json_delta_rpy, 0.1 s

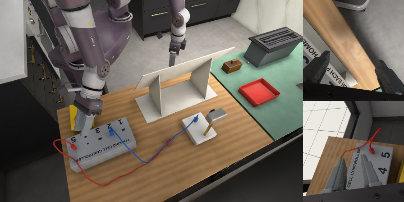R 205 -456 188, -6 -71 -71, -91 34 -25, 31. L 402 96 125, 0 0 -100, 0 100 0, 94. Base. Camera 512 -635 720, -18 57 -80, 95 32 1

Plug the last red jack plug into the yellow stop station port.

{"right": {"position": {"x": 20.4, "y": -10.4, "z": 0.5}, "rotation": {"roll": 2.5, "pitch": -3.5, "yaw": 1.5}}, "left": {"position": {"x": 0.2, "y": -0.3, "z": -0.1}}}
